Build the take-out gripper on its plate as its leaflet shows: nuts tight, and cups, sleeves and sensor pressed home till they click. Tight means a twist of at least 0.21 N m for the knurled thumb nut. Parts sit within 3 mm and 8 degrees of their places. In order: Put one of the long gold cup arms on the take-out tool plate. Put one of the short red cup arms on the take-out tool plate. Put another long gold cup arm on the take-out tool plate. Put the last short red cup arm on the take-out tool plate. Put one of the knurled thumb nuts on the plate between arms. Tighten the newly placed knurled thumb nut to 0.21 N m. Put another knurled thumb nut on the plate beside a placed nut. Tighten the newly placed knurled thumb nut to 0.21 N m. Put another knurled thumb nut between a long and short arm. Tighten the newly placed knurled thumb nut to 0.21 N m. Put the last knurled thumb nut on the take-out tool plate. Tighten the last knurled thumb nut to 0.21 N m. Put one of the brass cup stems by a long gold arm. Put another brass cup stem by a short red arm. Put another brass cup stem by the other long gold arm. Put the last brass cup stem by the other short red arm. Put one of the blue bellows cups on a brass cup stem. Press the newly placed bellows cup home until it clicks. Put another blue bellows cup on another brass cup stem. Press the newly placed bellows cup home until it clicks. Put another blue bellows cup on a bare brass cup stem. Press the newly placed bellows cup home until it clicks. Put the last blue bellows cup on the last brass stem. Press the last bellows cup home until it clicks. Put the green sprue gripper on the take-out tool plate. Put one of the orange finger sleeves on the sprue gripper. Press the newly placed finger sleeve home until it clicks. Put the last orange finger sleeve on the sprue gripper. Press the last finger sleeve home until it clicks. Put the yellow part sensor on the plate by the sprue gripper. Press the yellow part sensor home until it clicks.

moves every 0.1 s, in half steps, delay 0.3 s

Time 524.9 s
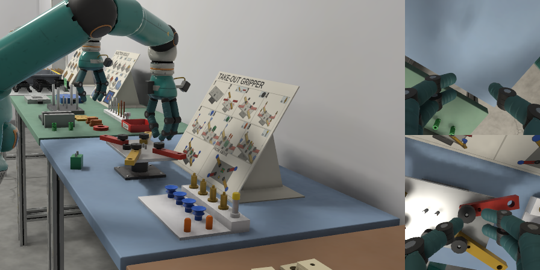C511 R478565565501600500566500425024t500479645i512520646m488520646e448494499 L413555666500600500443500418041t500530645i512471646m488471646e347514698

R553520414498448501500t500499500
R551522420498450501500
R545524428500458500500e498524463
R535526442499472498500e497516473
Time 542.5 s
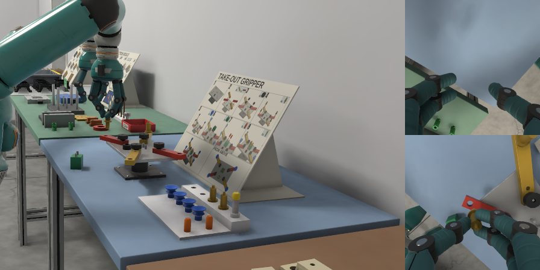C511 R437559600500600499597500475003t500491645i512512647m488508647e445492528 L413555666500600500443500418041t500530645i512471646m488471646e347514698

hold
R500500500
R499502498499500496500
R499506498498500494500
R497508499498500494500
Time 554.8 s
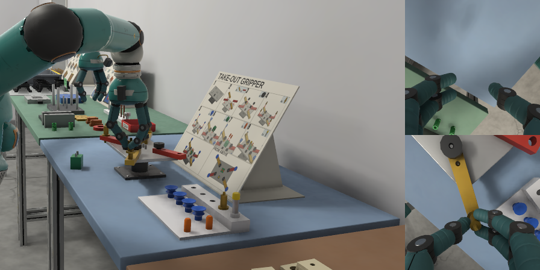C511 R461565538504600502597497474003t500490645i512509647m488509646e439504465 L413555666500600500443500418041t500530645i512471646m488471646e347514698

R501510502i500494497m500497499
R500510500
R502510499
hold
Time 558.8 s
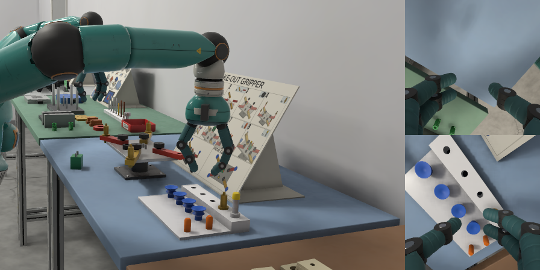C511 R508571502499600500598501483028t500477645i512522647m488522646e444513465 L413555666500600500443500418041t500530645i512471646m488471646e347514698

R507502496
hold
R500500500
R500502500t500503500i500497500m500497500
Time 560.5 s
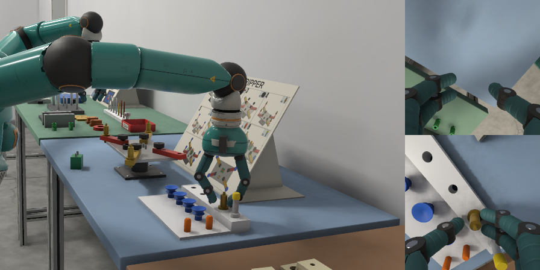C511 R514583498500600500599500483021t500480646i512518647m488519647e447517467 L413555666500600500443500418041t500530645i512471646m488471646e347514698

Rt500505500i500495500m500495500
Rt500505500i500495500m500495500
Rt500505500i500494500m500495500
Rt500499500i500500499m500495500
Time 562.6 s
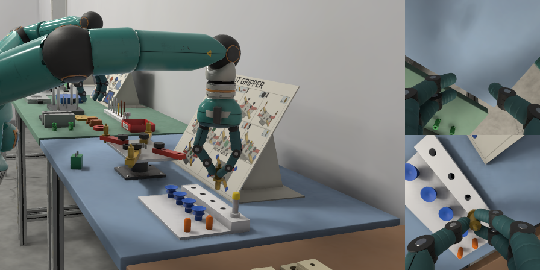C511 R510569507500600500599500483003t500490646i512510647m488509646e446513468 L413555666500600500443500418041t500530645i512471646m488471646e347514698

R459482598e514482542
R459484598i500493498e513482546
R459486598m500496499e515484550
R460490594e513484552
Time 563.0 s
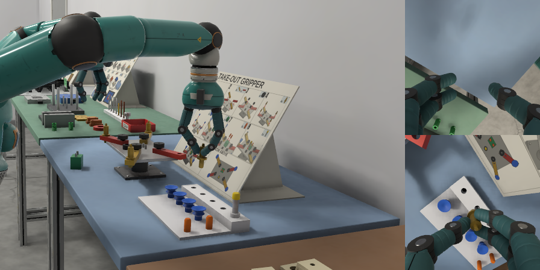C511 R501564528500600500599500483003t500490645i512511647m488509646e448508475 L413555666500600500443500418041t500530645i512471646m488471646e347514698

R464494586
R470502567501500502500
R480506547
R491506524
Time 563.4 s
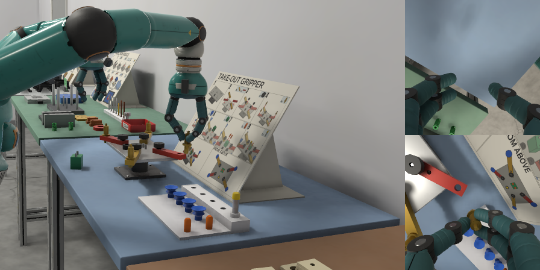C511 R493561548500600500599499483003t500490645i512510647m488508647e450504485 L413555666500600500443500418041t500530645i512471646m488471646e347514698

hold
R500500500
hold
hold
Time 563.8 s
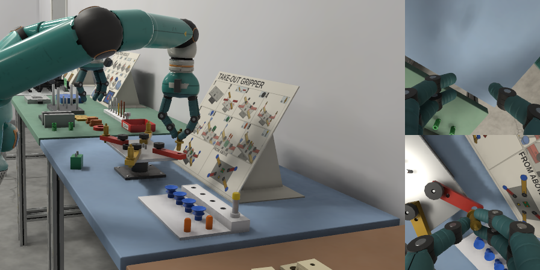C511 R489562557500600500599500483003t500490645i512510647m488508647e452504492 L413555666500600500443500418041t500530645i512471646m488471646e347514698

R500502500501500496500
R497502499501500489500
R497502499501500489500
R499504498501500491500
R500508500
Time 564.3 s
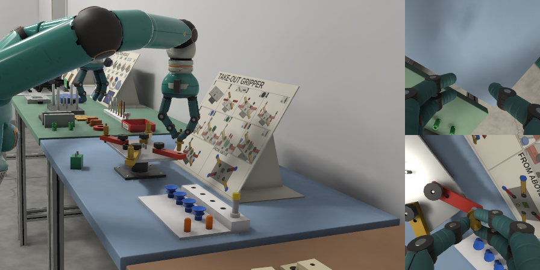C511 R489562557502600500599498483003t500490645i512510647m488508647e452504492 L413555666500600500443500418041t500530645i512471646m488471646e347514698

R500508500
R500510500
R500510500
R500510500
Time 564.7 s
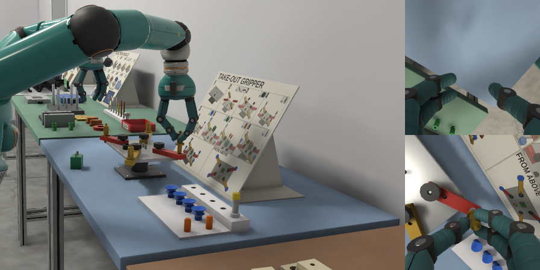C511 R489564556507600501598493483003t500490645i512510647m488508647e451504490 L413555666500600500443500418041t500530645i512471646m488471646e347514698

R500510500
R500512500
R500510500
R500510500
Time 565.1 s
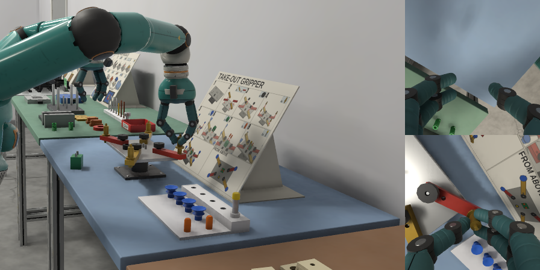C511 R489566556507600501598493483003t500490645i512510647m488508647e452504489 L413555666500600500443500418041t500530645i512471646m488471646e347514698

R500510500
R500510500
R500510500
hold
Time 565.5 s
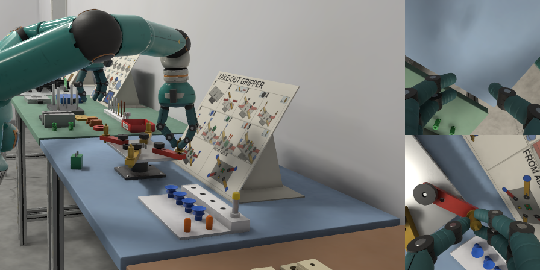C511 R489568556507600501598493483003t500490645i512510647m488508647e452505489 L413555666500600500443500418041t500530645i512471646m488471646e347514698

R500500500i500493496m500497498
hold
hold
hold
hold
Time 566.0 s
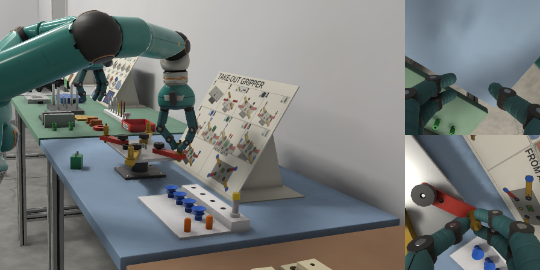C511 R489569556507600501598493483002t500490645i512510647m488508646e452506489 L413555666500600500443500418041t500530645i512471646m488471646e347514698

hold
Rt500504499i500495499m500498500
Rt500501500i500499500m500499500
Rt500499500i500501500m500501500
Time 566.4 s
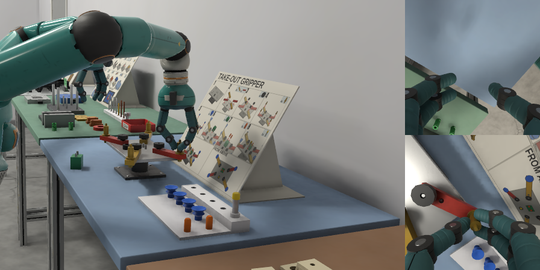C511 R489569556507600501598493483002t500490645i512510646m488508646e452506489 L413555666500600500443500418041t500530645i512471646m488471646e347514698

Rt500498500i500502500m500502500
Rt500496499i500503499m500504499
Rt500495500i500504500m500505500
Rt500495500i500505499m500507500
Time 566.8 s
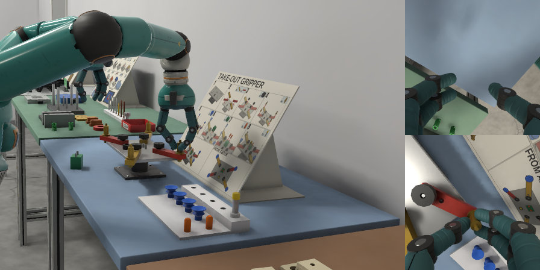C511 R489569556507600501598493483005t500489645i512511647m488509646e452506489 L413555666500600500443500418041t500530645i512471646m488471646e347514698

Ri500504500
Ri500502500
hold
R501496497t500495500i500504500m500505500
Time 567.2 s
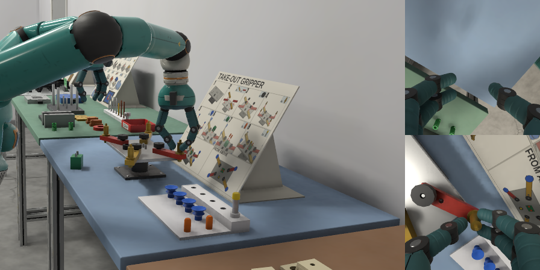C511 R489569556507600501598493483013t500484645i512515647m488514646e452506489 L413555666500600500443500418041t500530645i512471646m488471646e347514698

R499478498
R499464498
R499466490
R499480477500494500500t500495500i500505500m500505500
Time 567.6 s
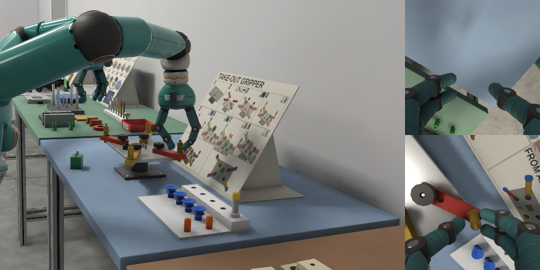C511 R489568556507600501598493483021t500481645i512518646m488519646e452506489 L413555666500600500443500418041t500530645i512471646m488471646e347514698

R498500463498470501500t500495500i500505500
R497516454494446502500
R497520454494436502500e492514465
R497520461496434501500e491510467
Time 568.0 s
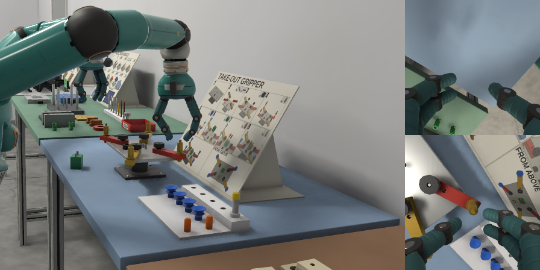C511 R489563553507600501599493487030t500476645i512522646m488523646e451504487 L413555666500600500443500418041t500530645i512471646m488471646e347514698

R499518465497432503500i500501500
R499518466497432503500
R499520466497432503500
R497518467496432501500
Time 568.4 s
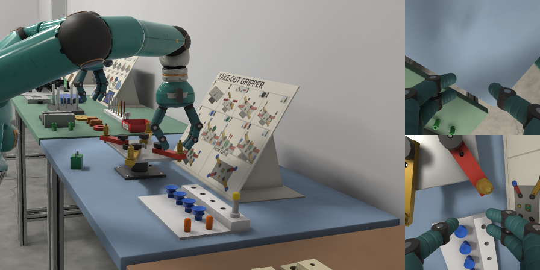C511 R488567544505600501594495534035t500473645i512525646m488526646e449507479 L413555666500600500443500418041t500530645i512471646m488471646e347514698

R497520467496432501500e493510479
R499520466497432503500e490508476
R499522465499432503500
R498526463499436503500
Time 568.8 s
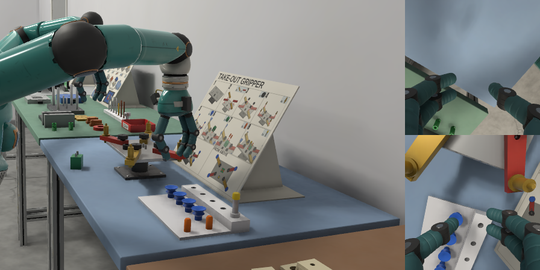C511 R488571537503600500566498575036t500473645i512526647m488526646e448511473 L413555666500600500443500418041t500530645i512471646m488471646e347514698

R497532465499448503500
R499530471498464501500
R498518482500482500500
hold
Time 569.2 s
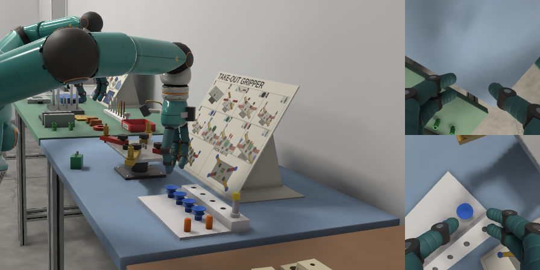C511 R487576529500600500524500597036t500473645i512526647m488526646e446514468 L413555666500600500443500418041t500530645i512471646m488471646e347514698

R500500500500500500500
hold
R501504502
R501516502
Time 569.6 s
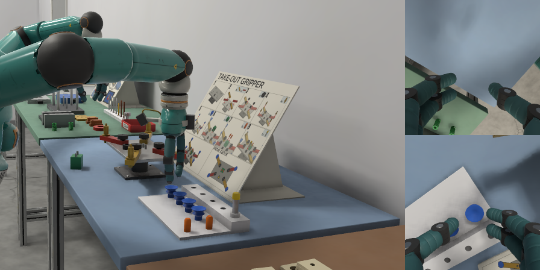C511 R487579526500600500512500599036t500473645i512526647m488526646e445516465 L413555666500600500443500418041t500530645i512471646m488471646e347514698

R499528503
R498532501
R500528500
R500520500
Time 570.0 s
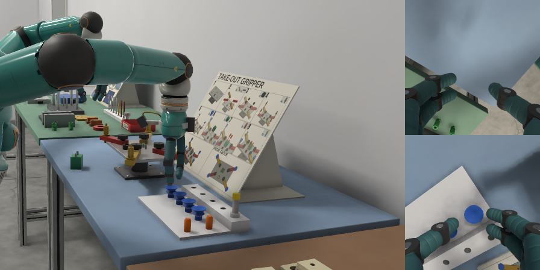C511 R487581526500600500512500599036t500473645i512526647m488526646e445516465 L413555666500600500443500418041t500530645i512471646m488471646e347514698

R500516500
hold
hold
Ri500499500
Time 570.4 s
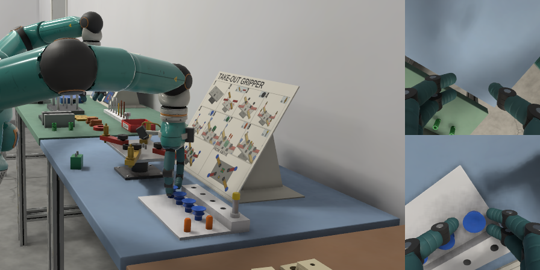C511 R487587526500600500512500599036t500473645i512526647m488526646e446518465 L413555666500600500443500418041t500530645i512471646m488471646e347514698

Rt500509500i500491500m500492500
Rt500512500i500488500m500489500
Rt500512500i500488500m500489500
Rt500501500i500499500m500499500
Rt500503498i500498498m500500499
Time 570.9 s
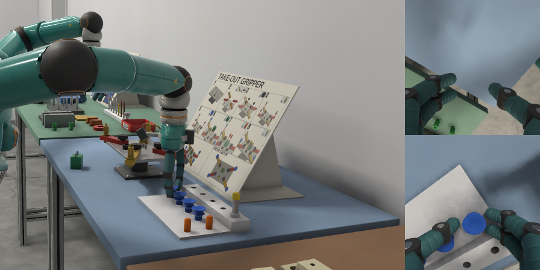C511 R487587526500600500512500599024t500480645i512520647m488520646e446518465 L413555666500600500443500418041t500530645i512471646m488471646e347514698

hold
Rt500507498i500494498m500496499
Rt500506499i500494499m500495499
Rt500505499
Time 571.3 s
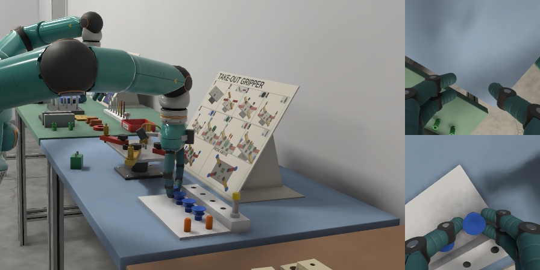C511 R487587526500600500512500599021t500481645i512519647m488519646e446518465 L413555666500600500443500418041t500530645i512471646m488471646e347514698

hold
hold
R500492500
R498478501e497486503
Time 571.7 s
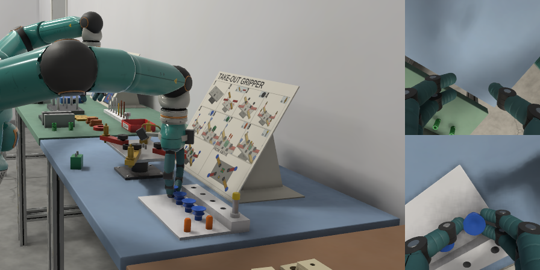C511 R487587526500600500512500599019t500482646i512518647m488518646e446518465 L413555666500600500443500418041t500530645i512471646m488471646e347514698

R494462508
R487450519
R477442539
R466442562
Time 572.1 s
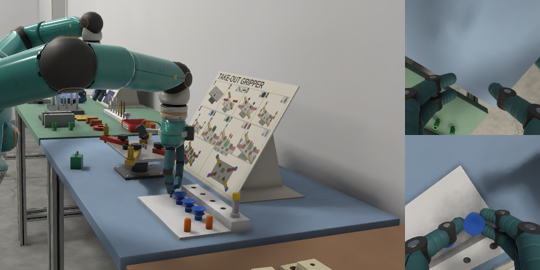C511 R486583527500600500512500599019t500482646i512518647m488517646e445516465 L413555666500600500443500418041t500530645i512471646m488471646e347514698

R460446581
R457454591e520468561
R459462596
R462466599
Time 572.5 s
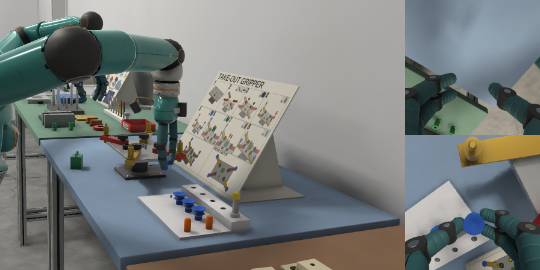C511 R480571539500600500512500599018t500482646i512517647m488517646e448512472 L413555666500600500443500418041t500530645i512471646m488471646e347514698

R465472603
R467472604e516478592
R472476604e512480597
R475480608e506484599
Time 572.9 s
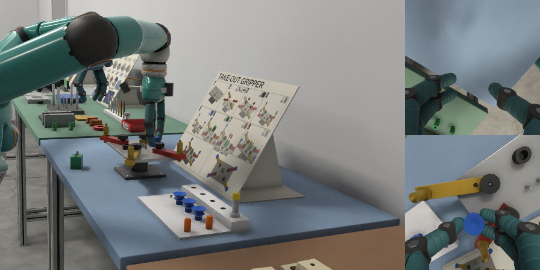C511 R472563560500600500512500599018t500482646i512517647m488517646e452506489 L413555666500600500443500418041t500530645i512471646m488471646e347514698

R478484609e501488603
R482484609e495492605
R486488610e490498607
R490492609e483506607
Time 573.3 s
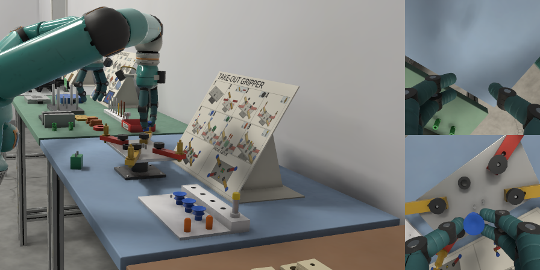C511 R467559580500600499512501599018t500482646i512517647m488517646e454503504 L413555666500600500443500418041t500530645i512471646m488471646e347514698

R494496608e476510609
R498500602501500502500e469516608
R501506584
R503514560t500505498m500498500
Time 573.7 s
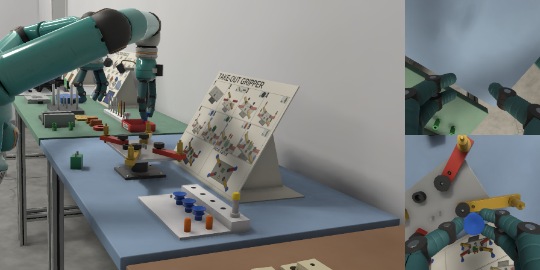C511 R464557603500600499512501599018t500482646i512517647m488517646e451503528 L413556666500600500443500418041t500530645i512471646m488471646e347514698

R505514534
hold
hold
R500498500501500497500
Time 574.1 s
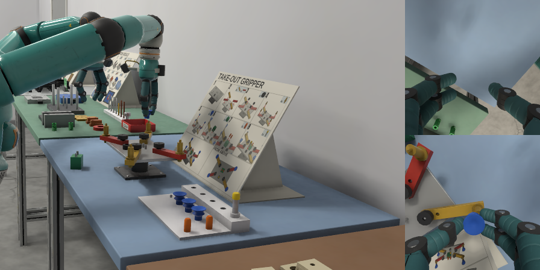C511 R464559620499600499512501599019t500482645i512518647m488517646e445507548 L413555666500600500443500418041t500530645i512471646m488471646e347514698

R500500500
hold
R502500499504500499500
R504500499505500496500
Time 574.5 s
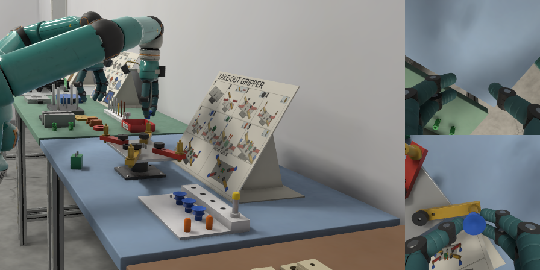C511 R464559620500600500512500599019t500482645i512518647m488518647e444508549 L413555666500600500443500418041t500530645i512471646m488471646e347514698

R504500499505500496500
hold
R501504502
R501508502
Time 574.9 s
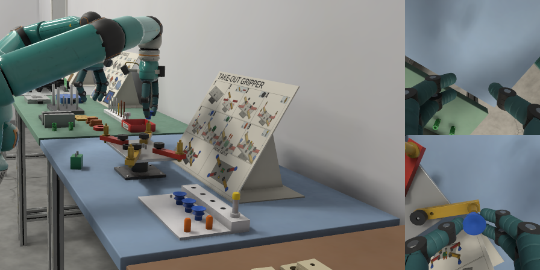C511 R465559620502600503512497599020t500482645i512518647m488518647e445507547 L413555666500600500443500418041t500530645i512471646m488471646e347514698

R500510500
R500508500
R502508499
R500508500
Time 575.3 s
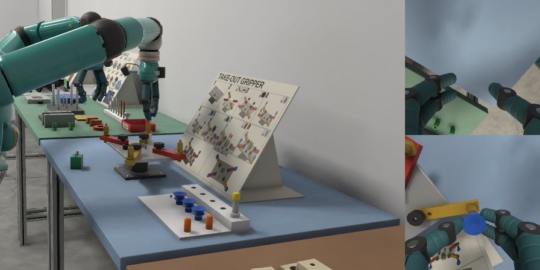C511 R465560620502600503512497599020t500482645i512518647m488518647e446508547 L413555666500600500443500418041t500530645i512471646m488471646e347514698

R500506500
hold
hold
Rt500504499i500496499m500498499
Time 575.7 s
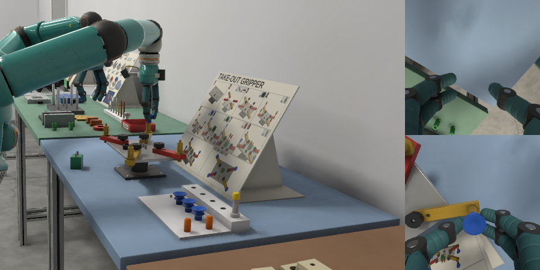C511 R465562620502600503512497599020t500482645i512518647m488518647e446508547 L413555666500600500443500418041t500530645i512471646m488471646e347514698

Rt500501500i500499500m500499500
Rt500499500i500501500m500501500
Rt500498500i500502500m500503500
Rt500497500i500504500m500504500
Rt500495500i500505500m500505500
Rt500494500i500506500m500506500
Ri500504500m500504500
